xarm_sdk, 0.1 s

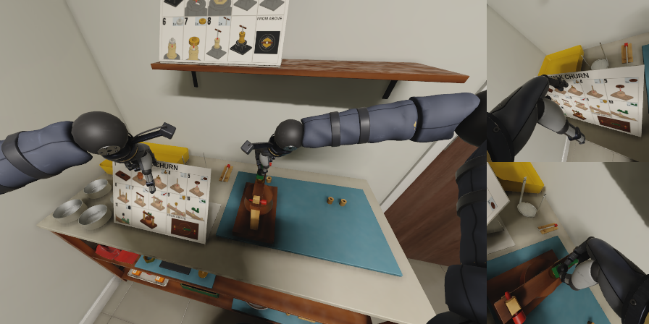R 555 -144 261, 0 -1 -100, 99 16 0, 6, tips 15 33 124, 15 63 125, 7 44 65, -10 40 58, -21 40 52. L 521 200 316, 0 0 -100, -96 -26 0, 96, tips 15 13 123, 24 -106 124, 6 -106 125, -10 -40 66, -21 -39 59. Base. Camera 135 -13 648, 77 -12 -63, -15 -99 0
right.set_servo_cartesian([554.9, -144.3, 260.9, 179.9, 0.4, 99.1])
right.set_gripper_position(50)
right.move_thumb(15.0, 32.8, 124.1)
right.move_index(15.4, 62.6, 124.9)
right.move_middle(6.9, 44.2, 64.9)
right.move_ring(-9.6, 40.3, 58.0)
right.move_little(-21.4, 40.3, 52.4)
left.set_servo_cartesian([520.9, 200.4, 316.1, 179.9, -0.2, -74.7])
left.set_gripper_position(850)
left.move_thumb(14.8, 12.7, 122.8)
left.move_index(23.9, -106.1, 124.0)
left.move_middle(6.5, -106.2, 125.3)
left.move_ring(-9.9, -40.2, 66.0)
left.move_little(-21.4, -38.7, 59.4)
base.move(0.0, 0.0, 0.0)

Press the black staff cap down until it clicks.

right.set_servo_cartesian([554.4, -144.7, 260.9, 179.9, 0.4, 99.1])
right.set_gripper_position(0)
right.move_thumb(16.0, 40.1, 122.2)
right.move_index(16.4, 55.8, 122.9)
right.move_middle(6.9, 44.1, 63.9)
right.move_ring(-10.1, 41.7, 57.1)
right.move_little(-21.2, 40.7, 51.8)
left.move_thumb(14.9, 12.6, 122.8)
left.move_index(23.8, -105.4, 123.9)
left.move_middle(6.4, -106.4, 125.3)
left.move_ring(-9.8, -40.4, 66.5)
left.move_little(-21.2, -38.6, 59.3)
